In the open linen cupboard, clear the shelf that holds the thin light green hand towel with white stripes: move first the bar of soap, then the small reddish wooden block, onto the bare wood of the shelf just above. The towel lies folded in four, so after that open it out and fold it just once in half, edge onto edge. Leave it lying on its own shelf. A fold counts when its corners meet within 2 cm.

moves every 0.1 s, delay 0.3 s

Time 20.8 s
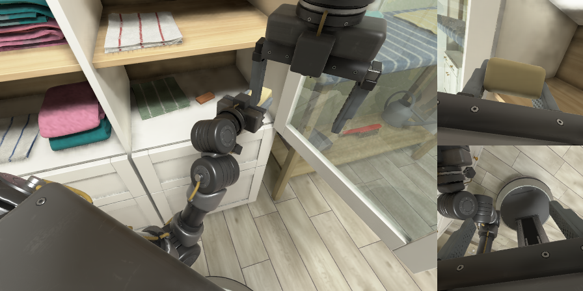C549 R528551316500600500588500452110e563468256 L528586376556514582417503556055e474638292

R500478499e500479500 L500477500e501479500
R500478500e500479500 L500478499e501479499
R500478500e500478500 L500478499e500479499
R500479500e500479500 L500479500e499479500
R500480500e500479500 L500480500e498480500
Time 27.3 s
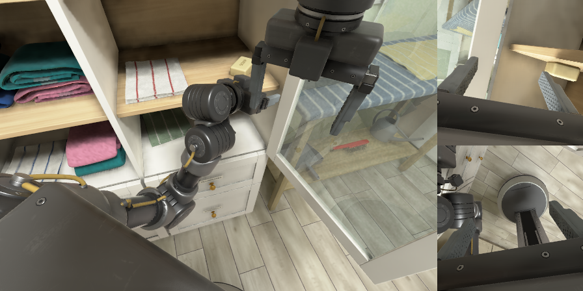C549 R528553316500600500588500452110e564469257 L529585376562532571424502565095e466633314

L502543487515496497500e460518462
L498548488513493498500e474519452
L491550494507490500500
L482550503500487501500
L475546512495484501500
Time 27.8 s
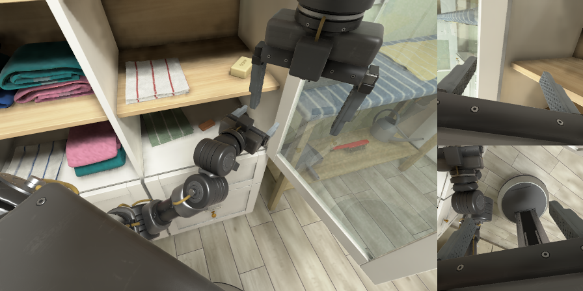C549 R528552316500600500588500452110e564469257 L530605370557511581419490558095e444641301

L472541518493483501500
L471535523492483501500e513502490
L470529529493482500500e515499500
L470525532493482499500e518498505
L470522534493482499500e521497509
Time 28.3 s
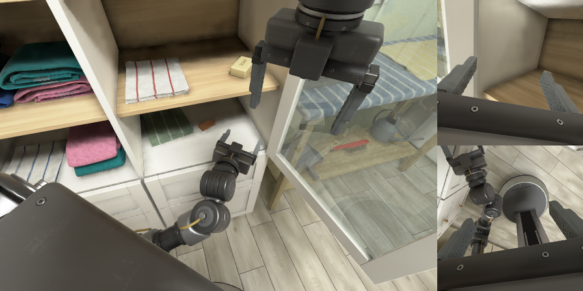C549 R528552316500600500588500452110e564469257 L517629377532518593406491534095e445645287

L473520533493482499500e524496512
L477517533494482498500e529494515
L480516532494482498500e532492518
L483514531494482498500e538490516
L486513531494482497500e544486515
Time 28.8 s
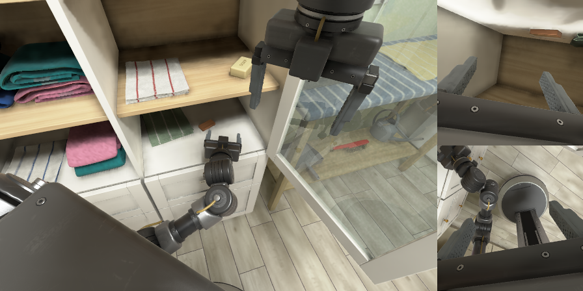C549 R528553316500600500588500452110e564469257 L503641395501529596400496503095e457643293

L488512530494482497500e547482517
L489512529494483497500e546477521
L490512527494484497500
L491510524495485498500
L493506517497489498500
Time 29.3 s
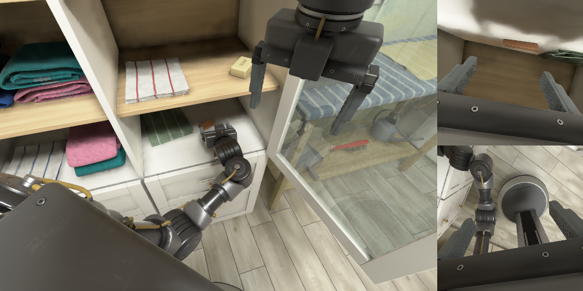C549 R528552316500600500588500452110e564469257 L494648411473540588404499471095e478635302

L496503510498494499500
L498501504499497499500
hold
L500499500500500500500
L500500500
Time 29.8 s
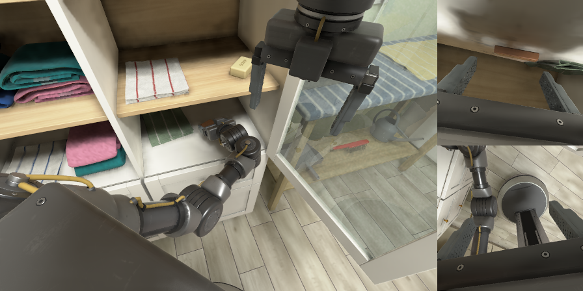C549 R528553316500600500588500452110e564469257 L491652419460545580411500455095e488626313

L499501501500499500497
L497504504499497500500
L493506509499494500500e513486511
L488510515499490499500e524474518
L489513516498488499500e527463524
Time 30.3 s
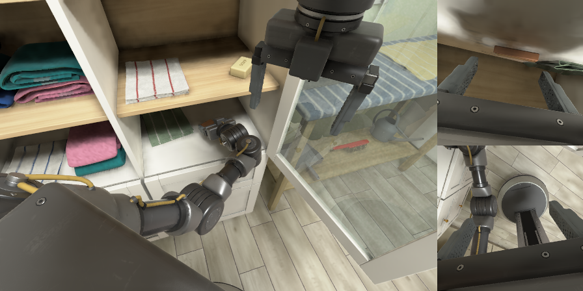C549 R528553316500600500588500452110e564469257 L491652420458546578412500453092e488625314

L493511512498491499500e521466524
L498507507499495499500e512476516
hold
hold
hold
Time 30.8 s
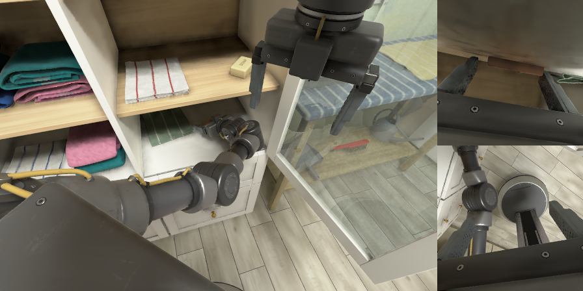C549 R528552316500600500588500452110e564469257 L486658426447548570420500440092e499610324

hold
L499501500
L499503500
L500505499
L500500500
hold
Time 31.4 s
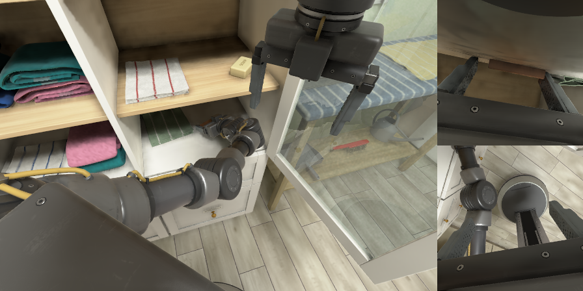C549 R528552316500600500588500452110e564469257 L486658427447548570421500439091e499609325

hold
hold
hold
hold
L500500500500500500461
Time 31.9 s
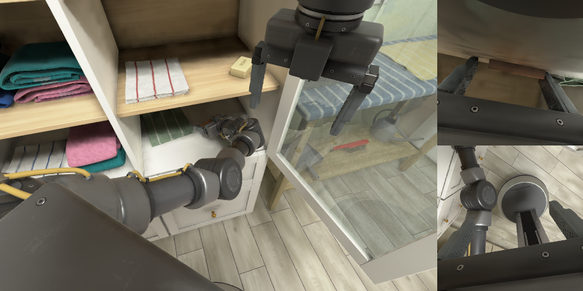C549 R528552316500600500588500452110e564469257 L487658427447548570421500439092e499609325

hold
hold
hold
hold
hold
hold
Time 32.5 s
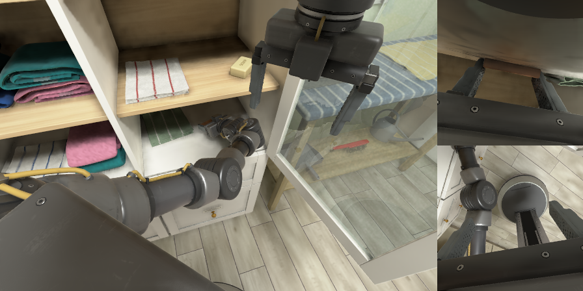C549 R528552316500600500588500452110e564469257 L487658427447548570421500439069e499609325

hold
L499499500499501501500
L498497500498504502500
L497495499497509504500
L497492499497513506500
L498491499497515507500
L498490498497517507500
L499490496497517506500
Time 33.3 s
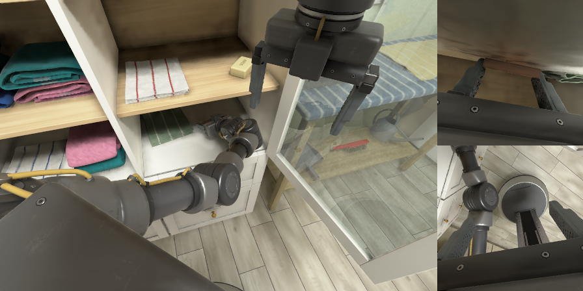C549 R528552316500600500588500452110e564469257 L486657426451549572416494447069e497616319

L501490493498517506500e481523480
L507487485501517505500e475526475
L515485475504516503500e468530470
L523482466507516500500e462530468
L528481461509516499500e464526466
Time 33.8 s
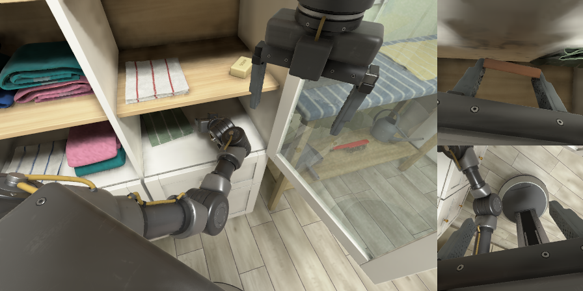C549 R528553316500600500588500452110e564469257 L486651424469548582405482475069e487629307

L530478460509515498500e475519465
L530474462508514497500e485513467
L530468464507513496500e485509476
L530466466507512496500e485506486
L529465468506511496500e492504487
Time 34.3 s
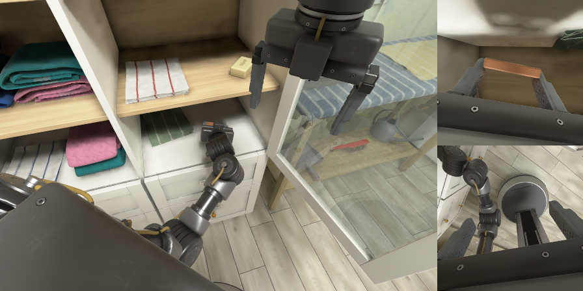C549 R528552316500600500588500452110e564469257 L499640405495536593401483501069e473641289

L529465469506511495500e500502486
L530463468506512495500e498502492
L530462468506512496500e496501499
L528461471506511496500e502499501
L525458477506511496500e506497509
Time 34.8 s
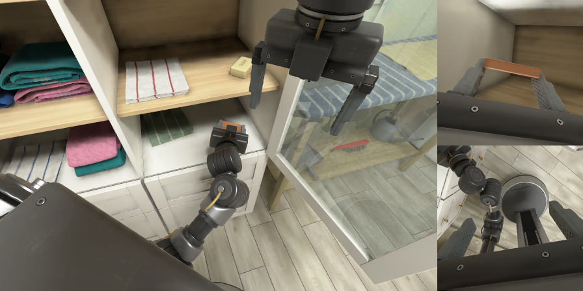C549 R528553316500600500588500452110e564469257 L515622387519525595403490522069e469643282

L521453489505510496500e508494524
L515449501504509496500e514490533
L509448511503508497500
L502451519501508498500
L491462529496507500500
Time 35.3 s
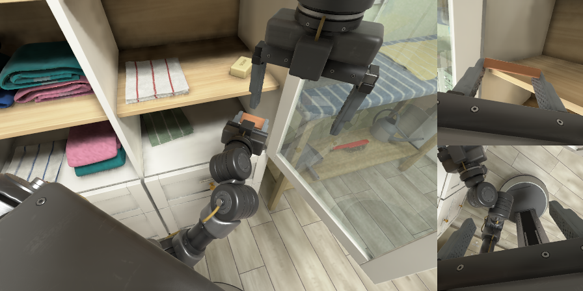C549 R528553316500600500588500452110e564469257 L528600375539513591408493540069e473640290

L481476534491506503500e511475553
L480489527491504503500e506477545
L488496514494503502500e496482538
L496497507497502501500e463481553
L492501508496501502500e434474566
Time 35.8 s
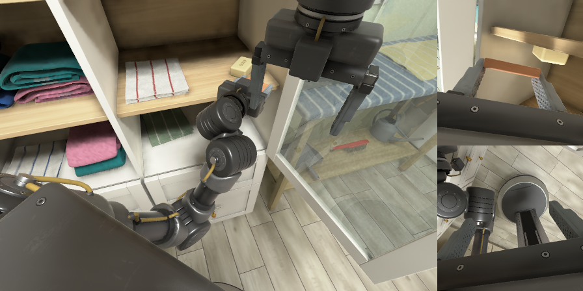C549 R528553316500600500588500452110e564469257 L524580388550519585414496551069e480629314

L486507511494500503500e446478547
L486505510494501503500e475489519
L491502508496501502500
L490502508495501503500e496498503
L478506512491501505500e483496508
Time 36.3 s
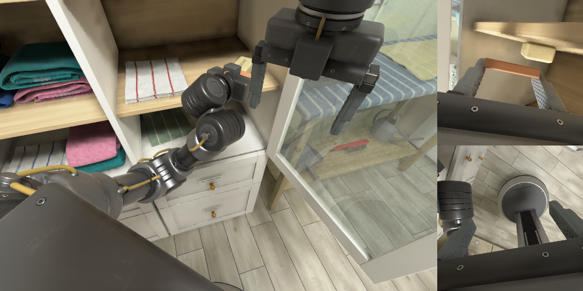C549 R528553316500600500588500452110e564469257 L519580393551527581416498554069e460620335

L465509517487501507500e482497507
L469513515488501506500e496502499
L482516510492500504500e504505494
L495516506496500503500e507506492
L500513504498500502500e506505493
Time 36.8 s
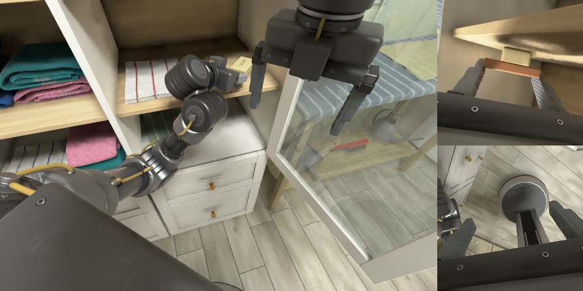C549 R528552316500600500588500452110e564469257 L508583400550544575417500556069e457619337

L500508502e503503496
Le501501498
hold
hold
L500501500499499500521
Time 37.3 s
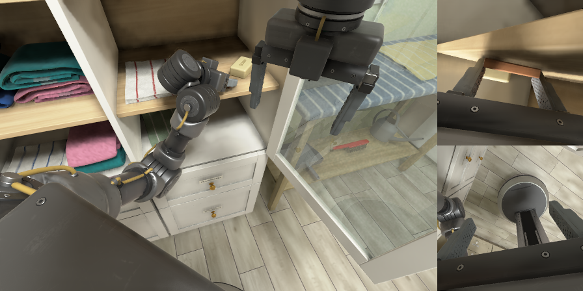C549 R528552316500600500588500452110e564469257 L505589402549550572417500556069e459621335

hold
hold
hold
hold
L499501501500500500500
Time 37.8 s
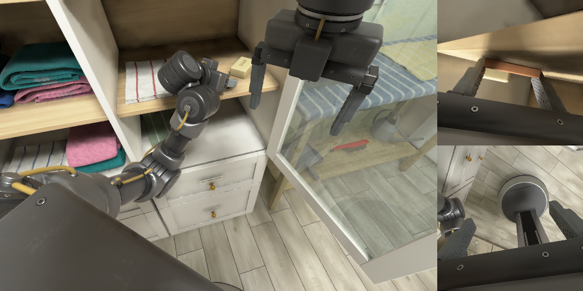C549 R528553316500600500588500452110e564469257 L505589402548550572417500556079e459621335

L500500501
L501494500501500500500
L504487497503500499500
L515482490507502498500
L526481484512503499500
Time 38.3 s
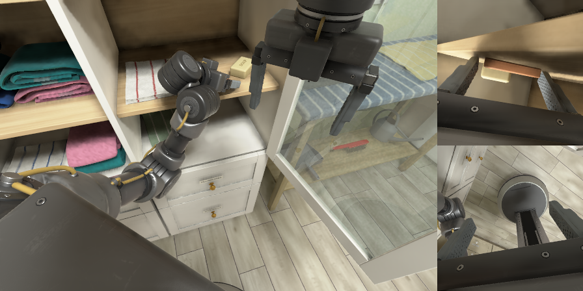C549 R528553316500600500588500452110e564469257 L505589402548550572417500556090e458621335

L534486480516504501500
L533493479516504502500
L525499482513503502500
L515501486509502502500e502509488
L512501487507502502500e486501504
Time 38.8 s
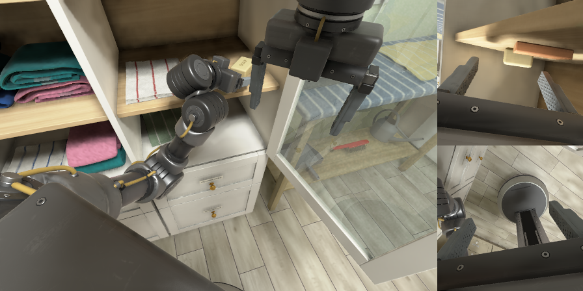C549 R528553316500600500588500452110e564469257 L516581395552536578420489559090e463623331

L513499487508502502500e467481530
L512501488508501502500e481480528
L509505488507501503500e519502492
L511505486507501504500e531519470
L512505485508500504500e520519469
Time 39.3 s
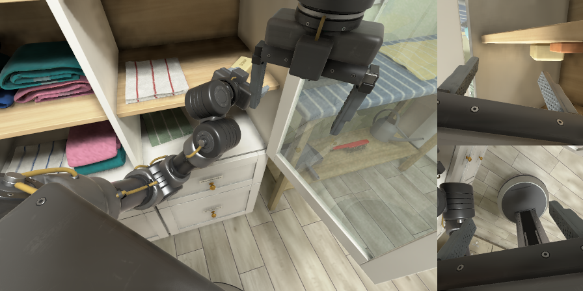C549 R528552316500600500588500452110e564469257 L525581388553524581422476558090e456620336

L510504488507500503500e509514477
L508503490506501503500e505511482
L505501494e502506489
Le500502495
hold
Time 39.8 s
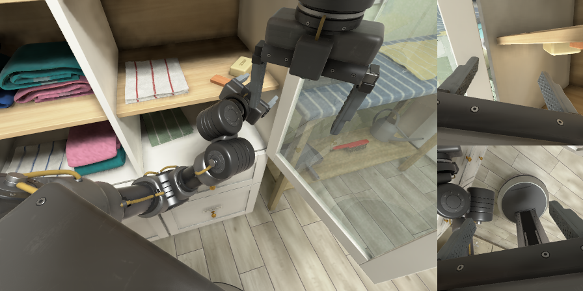C549 R528552316500600500588500452110e564469257 L530584381553517583425464555090e466629323

hold
L499503500501500502510
L500507498502501505500e501506492
L501512496504502510500e503510483
L501516494506503514500e504512476
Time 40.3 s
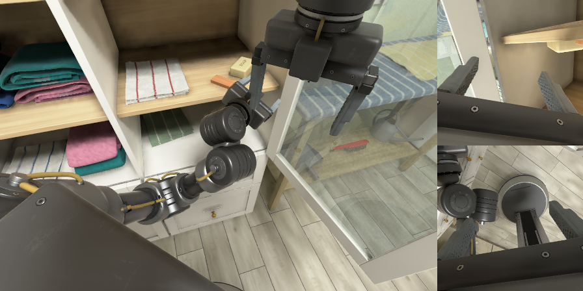C549 R528553316500600500588500452110e564469257 L531584380553516583426461555090e466630321

L501522491507504520500e503514474
L501528489509506524500e500511475
L501531489509506526500e502513470
L499532490510506528500e503511470
L497532491510507529500e501509476
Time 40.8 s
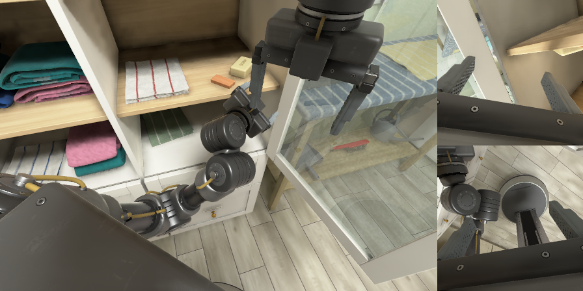C549 R528553316500600500588500452110e564469257 L532593377553521582442438553100e467636310

L495531493509507528500e504508474
L492531496508507529500e505507476
L490529499508507529500e506504477
L486529501507507530500e507504479
L483529503507507530500e509502479
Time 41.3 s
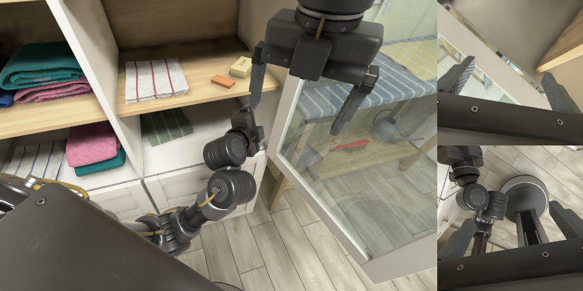C549 R528552316500600500588500452110e564469257 L530610372549534581488411544100e468640295

L481527506506507529500e509501483
L479528508505508530500e504501492
L477526509505508530500e502500496
L476526509505507530500e500501496
L476525509505507529500e500501494
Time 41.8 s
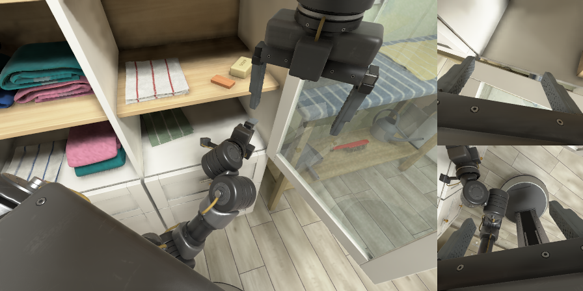C549 R528553316500600500588500452110e564469257 L522625374537547580542415530100e471641287

L474525511505507530500e499502493
L472524514504507530500e496502497
L468523517503507530500e490502505
L463522523501507530500e490501508
L458520528500507528500e486501514
